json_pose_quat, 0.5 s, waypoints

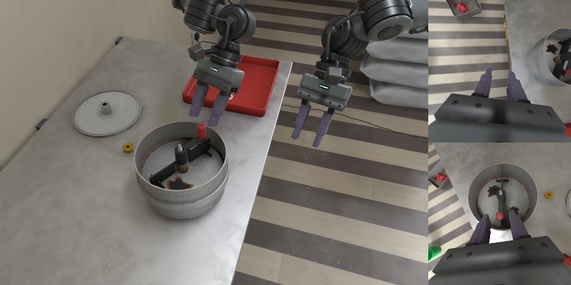R 580 -150 1039, 54 -18 -82, -31 -95 1, 42. L 581 78 1045, 57 -12 -81, -21 -98 1, 35. Base. Camera 1120 70 1575, -64 -24 -73, -33 95 -2
{"right": {"position": [0.580, -0.150, 1.039], "rotation": [0.050, 0.943, -0.148, 0.293], "gripper": 0.042}, "left": {"position": [0.581, 0.078, 1.045], "rotation": [0.034, 0.947, -0.098, 0.303], "gripper": 0.035}, "base": [0.000, 0.000, 0.000]}

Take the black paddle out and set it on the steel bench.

{"right": {"position": [0.591, -0.154, 1.010], "rotation": [0.047, 0.944, -0.149, 0.291], "gripper": 0.007}}
